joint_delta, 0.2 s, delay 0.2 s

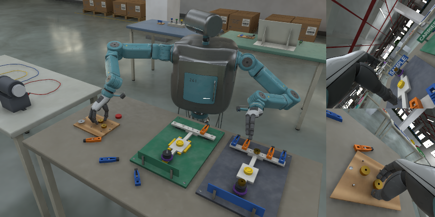R joints 113 73 -118 104 51 -62 80, 539 -457 25, 0 -1 -100, 83 -56 0, 35, tips 16 23 124, 23 72 125, 6 73 125. L joints 26 57 -22 130 1 -51 48, 571 290 131, 70 8 -71, -71 19 -68, 96, tips 15 12 123, 21 -106 124, 4 -106 125. Torso joints 241. Base. Camera 1479 175 748, -82 -25 -51, -30 95 2

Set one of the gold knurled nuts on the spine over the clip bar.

R500500500500499500501498t500502500i500497500m500497501 Li500500500m500500500 B500500500
